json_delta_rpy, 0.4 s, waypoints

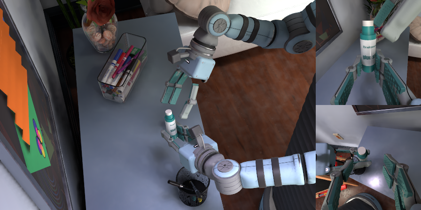R 536 -125 914, 49 46 -74, 36 -88 -30, 63. L 560 -81 856, 42 -81 -40, -90 -41 -11, 23. Camera 619 504 1894, -3 -55 -84, -99 16 -7

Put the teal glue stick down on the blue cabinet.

{"right": {"position": {"x": 20.2, "y": 26.1, "z": -6.9}, "rotation": {"roll": 1.9, "pitch": 0.1, "yaw": -0.1}}, "left": {"position": {"x": 0.3, "y": 0.3, "z": -0.1}, "rotation": {"roll": -0.1, "pitch": 0.1, "yaw": 0.0}, "grip": 0.00}}
